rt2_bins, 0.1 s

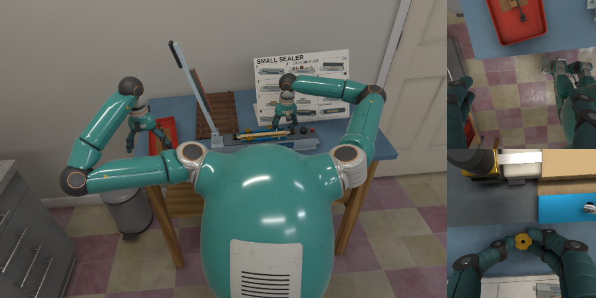R 484 -79 19, -1 1 -100, -16 99 1, 15, tips 0 -16 145, 12 16 146, -12 15 146. L 184 404 173, 0 0 -100, 0 -100 0, 126, tips 0 75 145, 12 -74 147, -12 -74 147. Base. Camera -548 11 826, 74 13 -66, 11 -99 -8

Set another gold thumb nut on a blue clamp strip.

0 128 128 128 128 128 128 255 128 128 128 128 127 128 128 127 128 128 128 128 128 128 128 0 128 128 128 128 128 128 128 128 128 128 128 128
